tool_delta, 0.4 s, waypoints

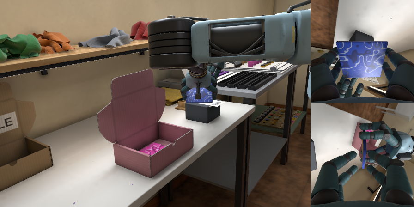R 179 222 1015, -58 60 -54, -12 -73 -68, 23, tips 19 -19 130, 19 20 131, -19 18 131, -19 -18 131. L 147 266 964, 13 71 69, -98 0 18, 89, tips 18 53 131, 19 -53 131, -19 -53 132, -19 53 132. Base. Camera 428, -2 30 96, 100 5 0

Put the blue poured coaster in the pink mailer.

R473407408535493501502t500498500i500500500m500502500r500499500 L570556447477538445486t500486501i500523501m500521501r500479501 B500500500
